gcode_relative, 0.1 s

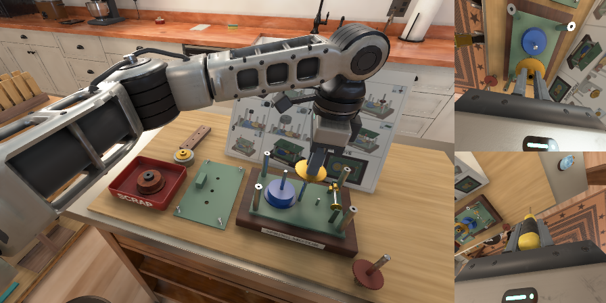R 403 -366 327, 2 -1 -100, -25 -97 1, 29. L 456 -41 167, 0 0 -100, 100 1 0, 15. Base. Head 18 41. Camera 120 26 461, 72 24 -66, 31 -95 0

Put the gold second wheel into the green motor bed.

T1 G91 G1 X0.0 Y0.0 Z0.0 A0.0 B0.0 C0.0 S18.9
T2 G91 G1 X0.0 Y-0.4 Z-12.9 A0.0 B0.0 C0.0 S0.4
